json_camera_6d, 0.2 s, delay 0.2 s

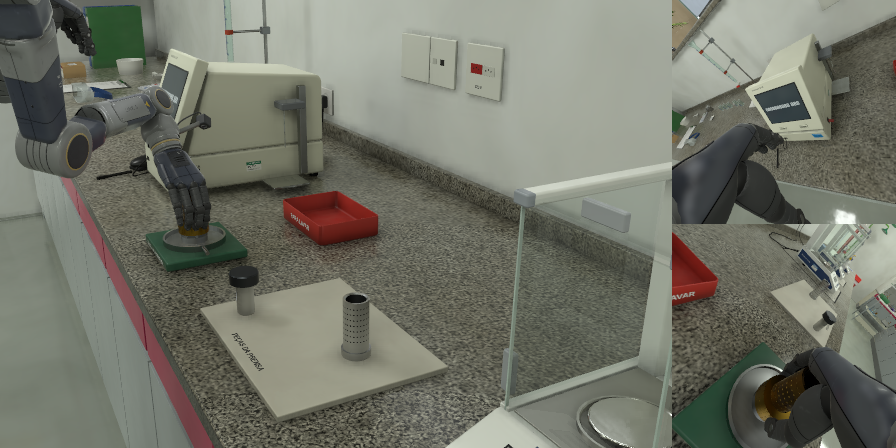R -285 -12 1429, 1 94 34, 62 26 -74, 51, tips 16 15 124, 21 82 125, 3 81 125, -12 78 122, -28 80 110. L -562 -360 1517, 1 94 34, -48 31 -82, 96, tips 15 12 123, 21 -106 124, 4 -106 125, -13 -107 122, -28 -104 102. Base. Camera 550, -1 -94 -35
{"right": {"position": [-0.285, -0.012, 1.429], "rotation": [0.783, -0.219, 0.582, 0.622, 0.264, -0.737], "gripper": 0.051, "thumb": [0.016, 0.015, 0.124], "index": [0.021, 0.082, 0.125], "middle": [0.003, 0.081, 0.125], "ring": [-0.012, 0.078, 0.122], "little": [-0.028, 0.080, 0.110]}, "left": {"position": [-0.562, -0.360, 1.517], "rotation": [0.878, 0.157, -0.453, -0.479, 0.306, -0.823], "gripper": 0.096, "thumb": [0.015, 0.012, 0.123], "index": [0.021, -0.106, 0.124], "middle": [0.004, -0.106, 0.125], "ring": [-0.013, -0.107, 0.122], "little": [-0.028, -0.104, 0.102]}, "base": [0.000, 0.000, 0.000]}

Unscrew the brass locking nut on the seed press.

{"right": {"position": [-0.284, -0.011, 1.428], "rotation": [-0.036, -0.344, 0.938, 0.999, -0.014, 0.034], "gripper": 0.037, "thumb": [0.017, 0.050, 0.114], "index": [0.020, 0.059, 0.121], "middle": [0.004, 0.069, 0.123], "ring": [-0.012, 0.075, 0.121], "little": [-0.028, 0.077, 0.110]}, "left": {"position": [-0.561, -0.360, 1.517], "rotation": [0.878, 0.159, -0.452, -0.479, 0.308, -0.822], "gripper": 0.096, "thumb": [0.015, 0.012, 0.123], "index": [0.021, -0.106, 0.124], "middle": [0.004, -0.106, 0.125], "ring": [-0.013, -0.107, 0.122], "little": [-0.028, -0.104, 0.102]}, "base": [0.000, 0.000, 0.000]}
